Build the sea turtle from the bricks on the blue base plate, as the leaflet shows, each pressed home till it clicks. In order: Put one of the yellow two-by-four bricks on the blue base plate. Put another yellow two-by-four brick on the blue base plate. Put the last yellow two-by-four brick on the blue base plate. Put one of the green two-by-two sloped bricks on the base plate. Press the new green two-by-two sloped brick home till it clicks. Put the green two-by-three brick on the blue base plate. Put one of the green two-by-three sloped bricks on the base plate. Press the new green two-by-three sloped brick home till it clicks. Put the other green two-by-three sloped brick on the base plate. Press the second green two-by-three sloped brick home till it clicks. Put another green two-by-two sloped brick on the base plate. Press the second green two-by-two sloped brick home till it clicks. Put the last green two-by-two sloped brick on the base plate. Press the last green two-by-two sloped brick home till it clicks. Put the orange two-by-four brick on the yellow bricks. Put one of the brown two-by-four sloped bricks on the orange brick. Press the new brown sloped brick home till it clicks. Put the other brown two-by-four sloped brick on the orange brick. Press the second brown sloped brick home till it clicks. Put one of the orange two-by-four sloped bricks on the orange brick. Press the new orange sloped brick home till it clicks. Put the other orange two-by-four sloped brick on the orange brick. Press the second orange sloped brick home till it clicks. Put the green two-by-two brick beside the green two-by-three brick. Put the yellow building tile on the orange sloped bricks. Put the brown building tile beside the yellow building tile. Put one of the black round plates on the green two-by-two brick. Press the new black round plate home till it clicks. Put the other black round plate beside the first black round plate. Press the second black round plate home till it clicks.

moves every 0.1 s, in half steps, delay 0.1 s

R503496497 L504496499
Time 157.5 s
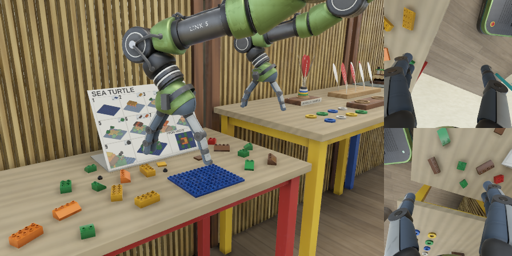C515 R563559537500600500414500551126t500425646i512574647m488574647e614473496 L490559412500600500586500450126t500575645i512426647m488426647e550473388

R491494492501500504500
R471492485506498510500
R439486474514494525500
R406480460522492540500 L504498496
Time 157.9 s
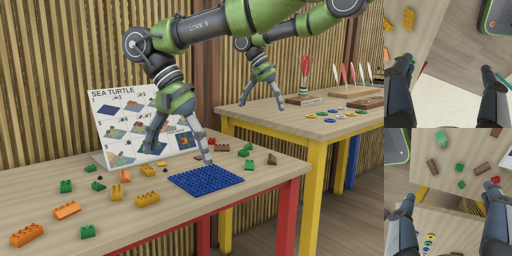C515 R560558536497600502414496550126t500425646i512574647m488574647e614473496 L490559412500600500586500450126t500575645i512426647m488426647e550472388

R384476450526490554500
R372476445529490563500
R372476445530490570500
R370476447528490574500
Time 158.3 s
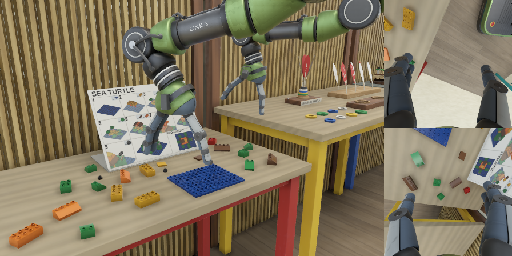C515 R541555529468594515417465543126t500425646i512574647m488574647e618482486 L490559412500600500586500450126t500575645i512426647m488426647e550473388

R370478450527492575500
R367478449522494576500
R370478450518496572500
R375480453514496565500
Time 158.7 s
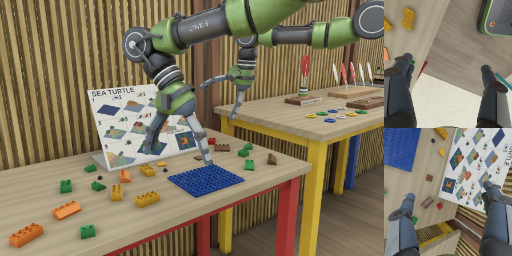C515 R518551521433570525438429532126t500425646i512574647m488574647e623489477 L490559412500600500586500450126t500575645i512426647m488426647e550472388

R393482461511496552500
R418486471508498539500
R449490481504498523500
R475494490
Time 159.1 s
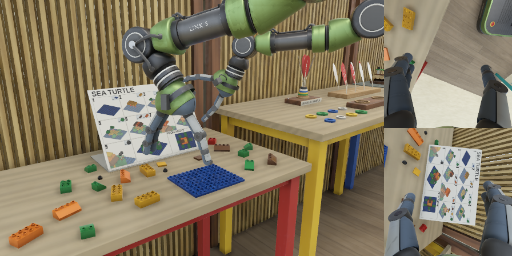C515 R500548514416547527460412526126t500425646i512574647m488574647e620488473 L490559412500600500586500450126t500575645i512426647m488426647e550472388

hold
R501496499500500503500
hold
hold
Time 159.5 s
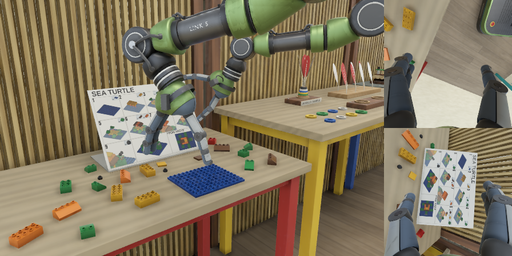C515 R498547514414544527462411525126t500425646i512574647m488574647e619487473 L490559412500600500586500450126t500575645i512426647m488426647e550473388

L488500508504500507500
L471502515510500518500
L447498528519500534500
L434494537528500547500
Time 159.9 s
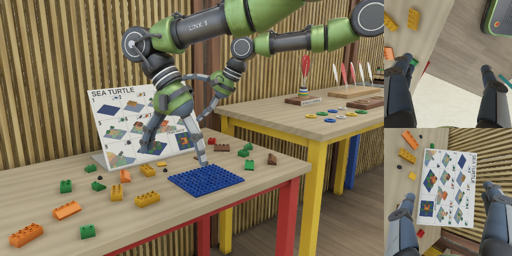C515 R498547514414544527463411525126t500425646i512574647m488574647e619487473 L487559414495600503586506450126t500575645i512426647m488426647e549472388

L428490542531500553500
L431492540529500551500
L443494532523500541500
L459496523517500528500
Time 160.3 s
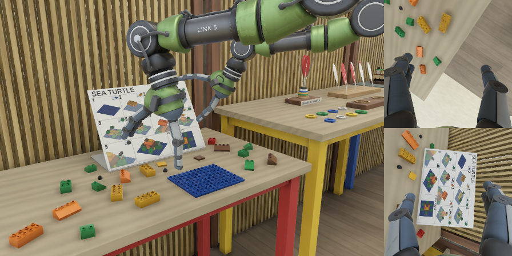C515 R498547514414544527463411525126t500425646i512574647m488574647e619487473 L475558421468593519580537453126t500575645i512426647m488426647e555479385

L475496514509500516500
hold
hold
hold
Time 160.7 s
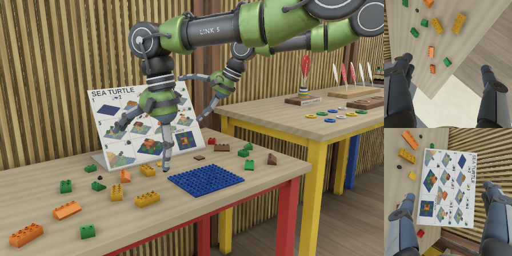C515 R498547514414544527463411525126t500425646i512574647m488574647e619487473 L470558423460589523576547455126t500575645i512426647m488426647e557481384

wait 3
L506496500
hold
hold
L504498499
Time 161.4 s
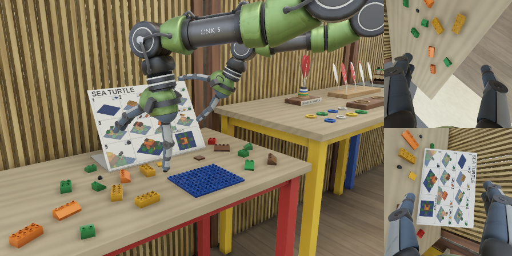C515 R498547514414544527463411525126t500425646i512574647m488574647e619487473 L470558423460588523576547455126t500575645i512426647m488426647e557481384

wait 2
R521506503509488498500 L519506486500502497500t500492500i500509500m500509500
R542512503522472494500 L537518470498502494500t500488500i500512500m500512500
R570522507539448490500 L566534444494504490500t500489500i500511500m500511500
R590526508552428486500 L587546426491506487500t500489500i500511500m500511500
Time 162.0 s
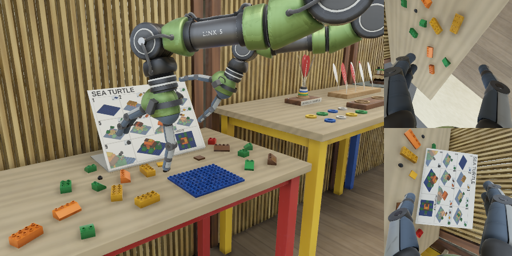C515 R500548514413544524460410520126t500425646i512574647m488574647e621489473 L472559422461589523577546455117t500568646i512434647m488434647e559483383

R599530509561414481500 L603554411488510481500t500489500i500511500m500511500
R600530510565408477500 L609560406487510479500t500489500i500511500m500511500
R593530508567406473500 L609562403484512476500t500489500i500511500m500511500
R590530508567406467500 L611564405482512476500t500497500i500502500m500502500
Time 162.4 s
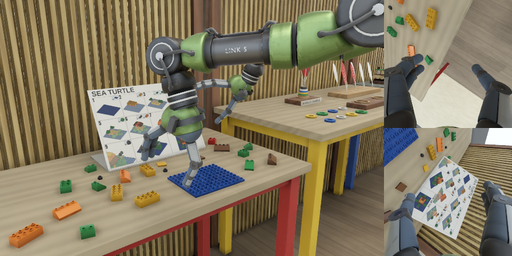C515 R515553515412548500454416472126t500425646i512574647m488574647e632495473 L487567408470593520578536449091t500555646i512447647m488447647e570492376

R586528507566406463500 L609564403482512476500t500485499i500512500m500512500
R583526506565408459500 L611564405482512476500t500499500i500501500m500501500
R585524505564408454500 L612562403482512476500t500485498i500512499m500512499
R586526504563410450500 L611562405483512478500t500503500i500499500m500499500
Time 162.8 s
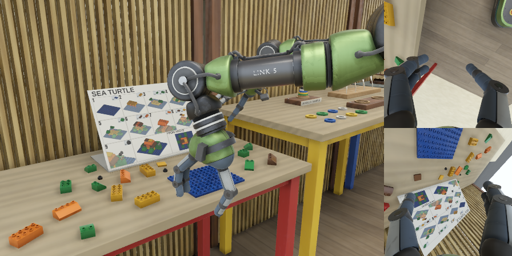C515 R529558516430568479469444423126t500425646i512574647m488574647e638497472 L505578393484598512578520441070t500543646i512456647m488456647e580498370

R586526504561412446500 L605558410483510481500i500498500m500498500
R588528503559414443500 L596554418485508484500
R589530501556420442500 L576544435489506488500
R588530502550428445500 L557532452492504491500
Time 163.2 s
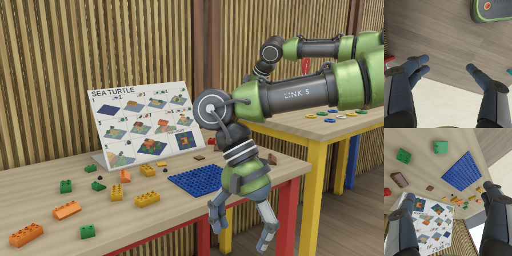C515 R544563516465592480503480402126t500425646i512574647m488574647e640499470 L523588377496600503576505435072t500545646i512456647m488456647e590501365

R575524500538444456500 L533518471
R559520501526460466500
R535510501515478481500
R520506501 L503498500
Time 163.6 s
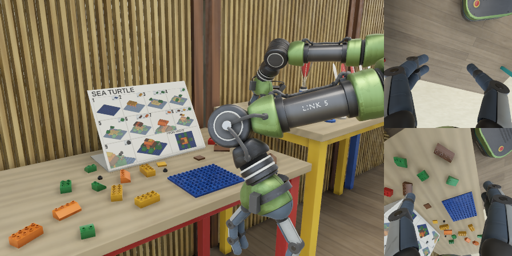C515 R557568517496600497535499406126t500425646i512574647m488574647e644500466 L530593371500600500575500434074t500546646i512455647m488455647e594503364

hold
hold
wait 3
R503498497 L500500500
hold
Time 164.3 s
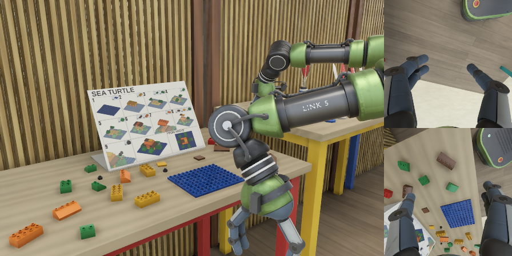C515 R559569517500600500539500408126t500425646i512574647m488574647e645501466 L530593371500600500575500434074t500546646i512455647m488455647e594503364

hold
hold
hold
R503498500 B504504495
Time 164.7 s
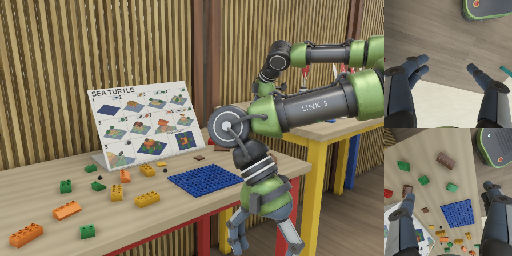C515 R559569517500600500538500408126t500425646i512574647m488574647e645501465 L530593371500600500575500434074t500546646i512455647m488455647e594503364

B510510487
B518518477
B525524468
B532531460
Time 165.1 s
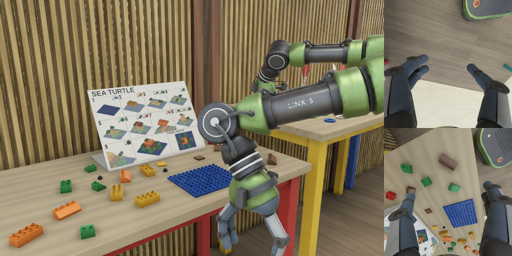C515 R559569520499600500534500406126t500425646i512574647m488574647e642501465 L523592376500600500572500430074t500546646i512455647m488455647e588502365

B538536452
B544540446
B548543441
B550546437
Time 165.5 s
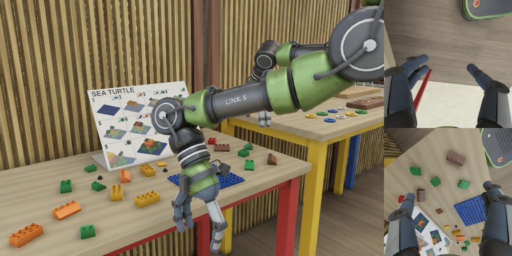C515 R555569528500600500521500402126t500425646i512574647m488574647e631501462 L498593391500600500561500421074t500546646i512455647m488455647e563502371

B552547435
B553548434
B553547435
B550546437
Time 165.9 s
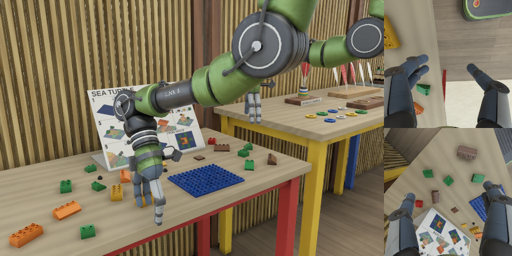C515 R553569541500600500502500400126t500425646i512574647m488574647e615501462 L471593416500600500545500411074t500546646i512455647m488455647e532502384

B547543441
B542540446
R505498498500500500500 B537535453
B531529461
